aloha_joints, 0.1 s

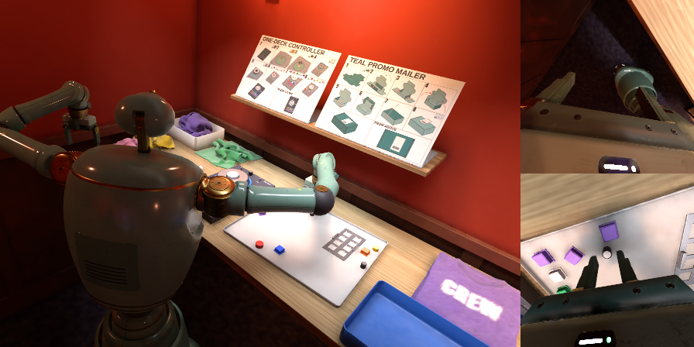R joints 112 81 -101 85 -122 107 1, 464 -559 48, 0 0 -100, -53 -85 0, 34. L joints 169 83 -130 122 164 -140 93, 366 399 199, 0 1 -100, 0 -100 -1, 110. Torso joints 231. Base. Camera -717 -453 826, 87 10 -49, 18 -98 11
[2.946, 1.448, -2.260, 2.127, 2.857, -2.437, 1.627, 1.00, 1.953, 1.422, -1.764, 1.480, -2.133, 1.862, 0.026, 0.31, 0.231, 0.000, 0.000, 0.000]

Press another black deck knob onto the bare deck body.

[2.946, 1.448, -2.260, 2.127, 2.856, -2.436, 1.627, 1.00, 1.910, 1.419, -1.767, 1.475, -2.102, 1.796, 0.055, 0.31, 0.231, 0.000, 0.000, 0.000]
